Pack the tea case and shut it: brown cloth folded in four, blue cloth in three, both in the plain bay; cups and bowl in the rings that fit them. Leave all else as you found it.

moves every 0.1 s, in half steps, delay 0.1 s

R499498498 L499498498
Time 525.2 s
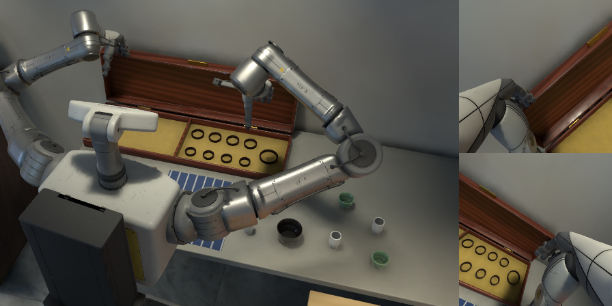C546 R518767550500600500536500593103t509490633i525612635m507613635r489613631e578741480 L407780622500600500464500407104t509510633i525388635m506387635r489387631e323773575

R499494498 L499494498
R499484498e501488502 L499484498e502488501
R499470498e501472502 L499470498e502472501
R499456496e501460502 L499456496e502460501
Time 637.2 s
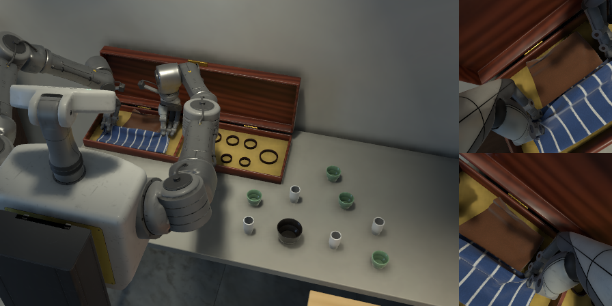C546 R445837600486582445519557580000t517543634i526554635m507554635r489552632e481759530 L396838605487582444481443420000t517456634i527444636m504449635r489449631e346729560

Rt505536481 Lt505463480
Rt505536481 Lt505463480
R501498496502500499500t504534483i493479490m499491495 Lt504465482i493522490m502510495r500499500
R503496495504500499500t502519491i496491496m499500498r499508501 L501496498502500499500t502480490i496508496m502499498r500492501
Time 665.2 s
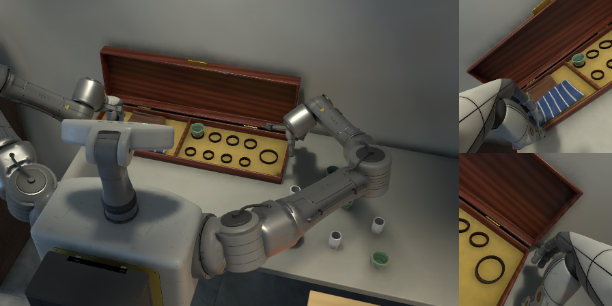C546 R557821569500600500523500597059t512513634i525589635m507589635r489543571e586742466 L411805571498600491477491403009t517462635i524437635m506437636r489436632e336707515

R573498466
R572498469
R570500469
R566506470
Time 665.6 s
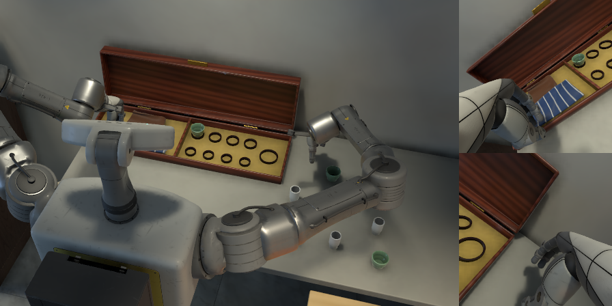C546 R571821563500600500523500597059t512513634i525589635m507589635r489543571e590742459 L411805571498600491477491403009t517462635i524437635m506437636r489436632e336707515

R557516473
R544524479
R531522485
R519514488
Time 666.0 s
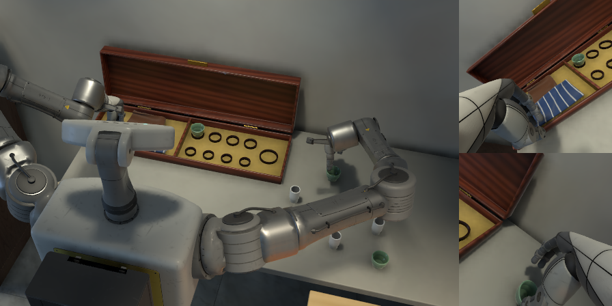C546 R583824558500600500523500597059t512513634i525589635m507589635r489543571e593743453 L411805571498600491477491403009t517462635i524437635m506437636r489436632e336707515

R510506493
hold
hold
hold
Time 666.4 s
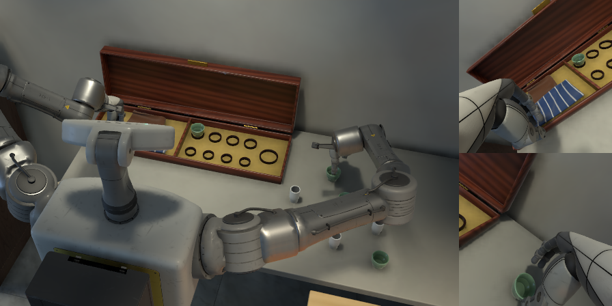C546 R586827556500600500523500597059t512513634i525589635m507589635r489543571e594744451 L411805571498600491477491403009t517462635i524437635m506437636r489436632e336707515

hold
hold
R494496500
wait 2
R499500498
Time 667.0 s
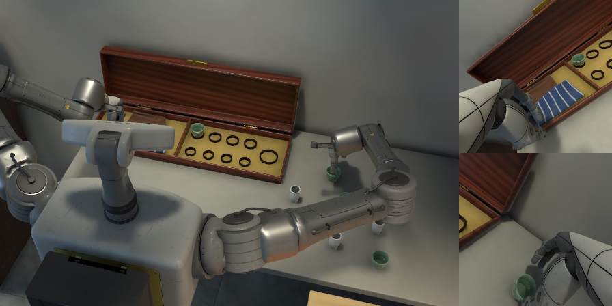C546 R586826557500600500523500597059t512513634i525589635m507589635r489543571e593744452 L411805571498600491477491403009t517462635i524437635m506437636r489436632e336707515

R506506498
R510516497
R507524496
R503530497
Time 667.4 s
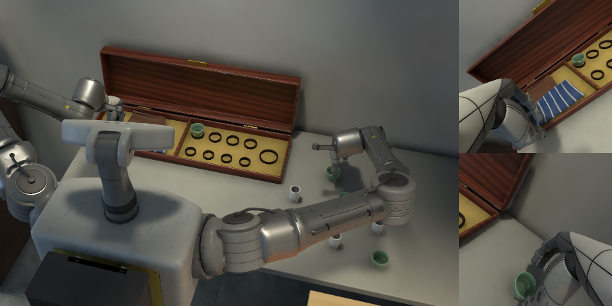C546 R587830556500600500523500597059t512513634i525589635m507589635r489543571e593746452 L411805571498600491477491403009t517462635i524437635m506437636r489436632e336707515

R499532498
R499530498
R498522499
R498516499
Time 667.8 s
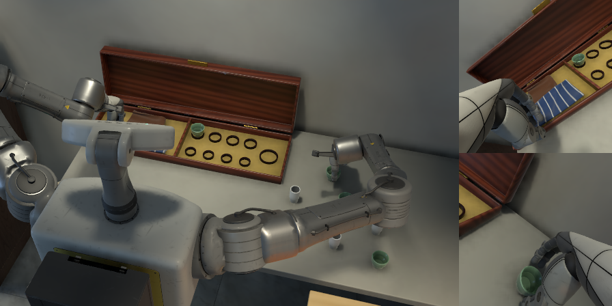C546 R588836557500600500523500597059t512513634i525589635m507589635r489543571e592750453 L411805571498600491477491403009t517462635i524437635m506437636r489436632e336707515

hold
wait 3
Rt500502500i500498500m500498500
Rt501505500i500495500m500495500
Rm500495500
